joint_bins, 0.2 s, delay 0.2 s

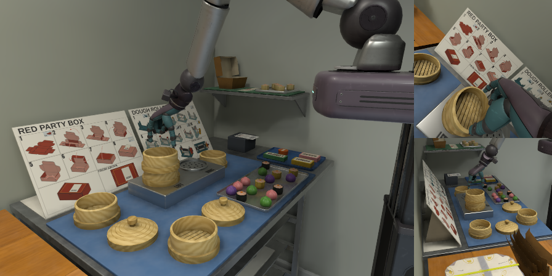R joints 1 62 -15 91 -46 -16 52, 634 -93 205, 0 0 -100, 99 -11 0, 55, tips 15 -1 125, 15 95 126, 6 43 75, -10 40 67, -21 39 59. Torso joints 920. Base. Camera 145 738 471, 35 -90 -26, -93 -36 1

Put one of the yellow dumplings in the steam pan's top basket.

117 137 105 145 154 109 121 84 128 135 128 128 122 128 128 128 128 128 128 128 128 128 128 128 128 128 128
